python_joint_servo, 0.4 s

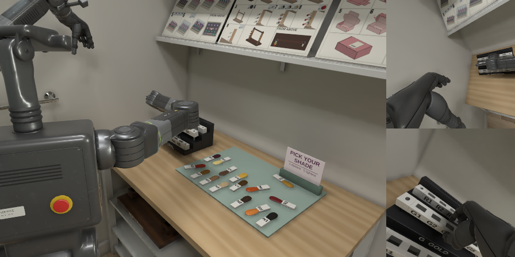R joints 95 51 -95 67 39 -83 91, 627 -544 105, 9 -24 -97, 34 -90 26, 12, tips 15 28 124, 16 64 125, 6 45 63, -10 43 56, -22 42 51. L joints 136 -9 -69 39 88 -90 25, 512 -123 508, 7 -4 -100, -86 50 -8, 96, tips 15 12 123, 21 -106 124, 4 -106 125, -13 -107 122, -28 -104 102. Torso joints 224. Base. Camera -660 -179 650, 87 -30 -39, -31 -95 3
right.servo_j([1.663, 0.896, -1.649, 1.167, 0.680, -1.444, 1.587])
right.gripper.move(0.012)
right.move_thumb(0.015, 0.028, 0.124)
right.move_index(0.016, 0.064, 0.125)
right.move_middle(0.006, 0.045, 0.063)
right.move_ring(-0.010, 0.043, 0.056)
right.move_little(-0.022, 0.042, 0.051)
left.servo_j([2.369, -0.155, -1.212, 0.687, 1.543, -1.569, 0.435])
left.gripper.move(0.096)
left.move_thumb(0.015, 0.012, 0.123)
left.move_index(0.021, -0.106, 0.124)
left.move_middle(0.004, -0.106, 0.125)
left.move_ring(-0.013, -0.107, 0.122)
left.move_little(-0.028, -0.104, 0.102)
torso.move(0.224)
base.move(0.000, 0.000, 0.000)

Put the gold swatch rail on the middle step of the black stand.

right.servo_j([1.659, 0.900, -1.656, 1.183, 0.663, -1.446, 1.595])
right.gripper.move(0.000)
right.move_thumb(0.016, 0.040, 0.121)
right.move_index(0.017, 0.052, 0.122)
right.move_ring(-0.010, 0.042, 0.056)
right.move_little(-0.022, 0.042, 0.050)
